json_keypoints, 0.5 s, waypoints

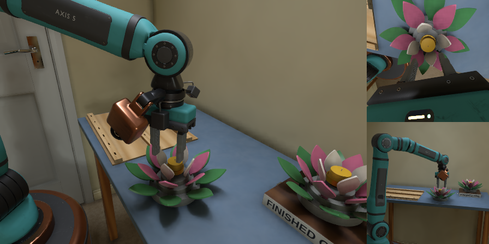R 442 -432 124, -5 -2 -100, 44 -90 0, 54. Camera 204 -792 406, 56 71 -42, 79 -61 2
{"arm": {"points": [447.9, -429.0, 243.8, 425.8, -398.9, 123.9, 458.1, -464.9, 124.0]}}

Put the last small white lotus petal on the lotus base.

{"arm": {"points": [475.7, -386.2, 314.2, 441.1, -330.8, 194.4, 498.2, -447.6, 194.4]}}
